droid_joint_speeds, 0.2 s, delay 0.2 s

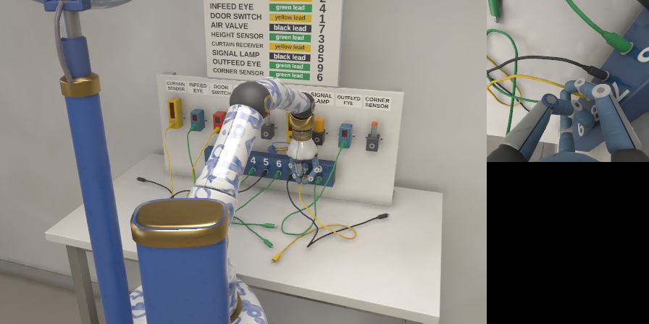R joints 24 44 -5 70 4 63 -3, 584 -262 90, 6 -3 -100, 90 -43 6, 13, tips 0 28 100, 7 -1 142, -8 0 142. Torso joints 510. Base. Camera -794 -107 781, 91 2 -41, 1 -100 -2

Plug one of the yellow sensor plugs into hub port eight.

[-0.01, -0.21, 0.00, 0.41, 0.01, -0.53, -0.01, 0.92, 0.000, 0.000, 0.000, 0.000, 0.000, 0.000, 0.000, 0.000, 0.000, 0.000, 0.000, 0.000, 0.00]
